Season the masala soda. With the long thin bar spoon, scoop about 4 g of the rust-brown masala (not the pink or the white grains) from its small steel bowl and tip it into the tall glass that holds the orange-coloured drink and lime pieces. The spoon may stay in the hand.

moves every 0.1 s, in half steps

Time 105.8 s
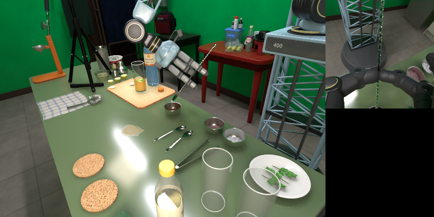C532 R527577443578563497507486401000t500488659i530595676m500507660r470595676e546444460

R507510493500492500500
hold
hold
hold
R502522500504496499500
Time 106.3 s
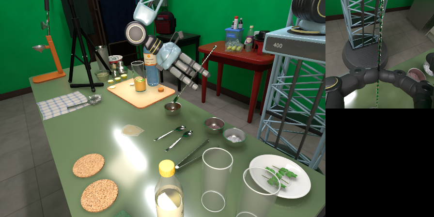C532 R528578442578563499510486401000t500488659i530595676m500507660r470595676e545445459

R502546500508490499500
R497558496508492497500
R493552497504496499500
R500542502498500512500
R508536503492500527500
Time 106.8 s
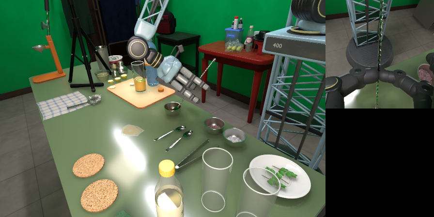C532 R528592442576565504514489402000t500488659i530595676m500507660r470595676e540453456

R512528502491500536500
R508526503491500534500
R502526502492500529500
R502524502492500527500
R515526504491500534500
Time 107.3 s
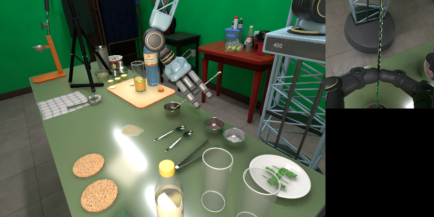C532 R529599443555584499518487403000t500488659i530595676m500507660r470595676e547443459

R525528506488500540500
R532528510488500544500
R528530510488500542500
R521528507489500538500
R513522504490500532500
